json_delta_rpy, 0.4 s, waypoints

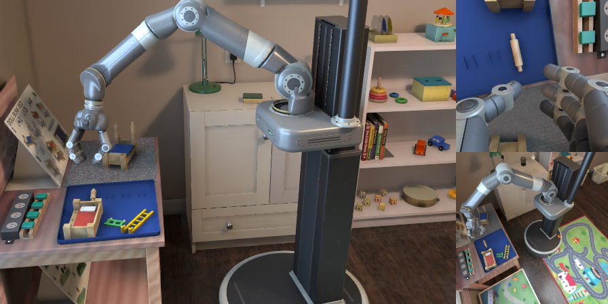R 735 -177 129, 19 17 -97, 93 -33 13, 28, tips 0 -27 176, 30 25 178, 0 24 178, -30 24 178. Base. Camera 736 1561 933, -25 -87 -42, -96 28 1

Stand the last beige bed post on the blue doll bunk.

{"arm": {"position": {"x": -1.9, "y": 57.8, "z": -66.6}, "rotation": {"roll": -9.4, "pitch": 11.2, "yaw": 11.8}, "thumb": {"thumb_x": 0.0, "thumb_y": 0.1, "thumb_z": -0.4}, "index": {"index_x": 0.0, "index_y": -0.5, "index_z": -0.1}, "middle": {"middle_x": 0.0, "middle_y": 0.1, "middle_z": -0.1}, "ring": {"ring_x": 0.0, "ring_y": 0.1, "ring_z": -0.1}}}
